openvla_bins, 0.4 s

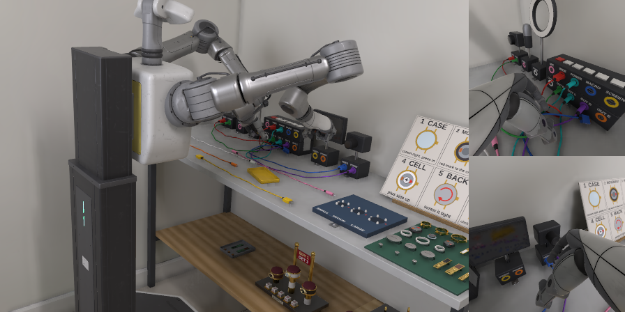R 305 -66 1850, 1 59 81, 99 9 -8, 22, tips 15 24 122, 17 77 124, 7 47 80, -11 44 71. L 121 -74 2077, 52 76 40, 22 33 -92, 7, tips 17 -34 122, 18 -67 124, 7 -47 80, -11 -43 72. Base. Camera 655, 6 -95 -32

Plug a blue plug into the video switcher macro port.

128 128 128 128 128 128 54 128 128 128 128 128 128 128 128 128 128 128 128 153 134 141 126 143 133 16 128 127 128 128 128 128 128 128 128 128 128 128 128 128 128
